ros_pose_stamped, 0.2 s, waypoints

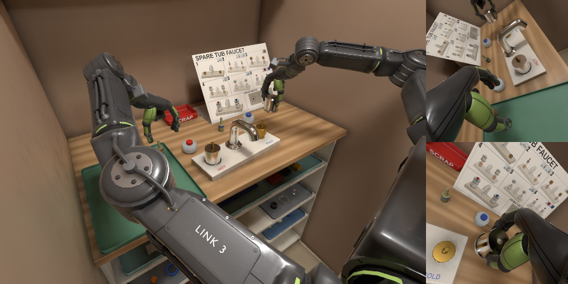R 534 -348 144, -1 0 -100, 96 -29 -1, 44, tips 15 17 124, 24 75 125, 6 75 125, -10 41 58, -21 40 53. L 608 87 161, -1 -1 -100, -5 100 -1, 68, tips 15 -5 124, 24 -88 126, 6 -89 125, -10 -40 66, -21 -39 59. Base. Camera 111 354 505, 60 -56 -57, -69 -72 -1
right_pose: {position: {x: 0.5341, y: -0.3482, z: 0.1445}, orientation: {x: -0.804, y: -0.595, z: 0.004, w: 0.003}}
right_gripper: {position: 0.0436}
right_thumb: {thumb_x: 0.0151, thumb_y: 0.0165, thumb_z: 0.1242}
right_index: {index_x: 0.0242, index_y: 0.0752, index_z: 0.1254}
right_middle: {middle_x: 0.0061, middle_y: 0.0750, middle_z: 0.1253}
right_ring: {ring_x: -0.0097, ring_y: 0.0410, ring_z: 0.0579}
right_little: {little_x: -0.0213, little_y: 0.0402, little_z: 0.0526}
left_pose: {position: {x: 0.6076, y: 0.0869, z: 0.1613}, orientation: {x: 0.023, y: -1.000, z: 0.003, w: 0.006}}
left_gripper: {position: 0.0684}
left_thumb: {thumb_x: 0.0153, thumb_y: -0.0051, thumb_z: 0.1244}
left_index: {index_x: 0.0235, index_y: -0.0882, index_z: 0.1255}
left_middle: {middle_x: 0.0064, middle_y: -0.0888, middle_z: 0.1252}
left_ring: {ring_x: -0.0100, ring_y: -0.0404, ring_z: 0.0658}
left_little: {little_x: -0.0212, little_y: -0.0394, little_z: 0.0593}
base: {forward: 0.0000, left: 0.0000, turn_left: 0.000}

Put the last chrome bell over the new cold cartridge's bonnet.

right_pose: {position: {x: 0.5180, y: -0.2809, z: 0.1472}, orientation: {x: -0.719, y: -0.695, z: 0.004, w: 0.002}}
right_gripper: {position: 0.0292}
right_thumb: {thumb_x: 0.0161, thumb_y: 0.0371, thumb_z: 0.1202}
right_index: {index_x: 0.0228, index_y: 0.0641, index_z: 0.1234}
right_middle: {middle_x: 0.0061, middle_y: 0.0648, middle_z: 0.1220}
right_ring: {ring_x: -0.0097, ring_y: 0.0418, ring_z: 0.0562}
right_little: {little_x: -0.0215, little_y: 0.0418, little_z: 0.0509}
left_pose: {position: {x: 0.6078, y: 0.0871, z: 0.1613}, orientation: {x: 0.023, y: -1.000, z: 0.004, w: 0.006}}
left_gripper: {position: 0.0688}
left_thumb: {thumb_x: 0.0157, thumb_y: -0.0048, thumb_z: 0.1243}
left_index: {index_x: 0.0236, index_y: -0.0882, index_z: 0.1255}
left_middle: {middle_x: 0.0055, middle_y: -0.0890, middle_z: 0.1254}
left_ring: {ring_x: -0.0101, ring_y: -0.0404, ring_z: 0.0649}
left_little: {little_x: -0.0212, little_y: -0.0395, little_z: 0.0584}
base: {forward: 0.0001, left: -0.0003, turn_left: 0.000}
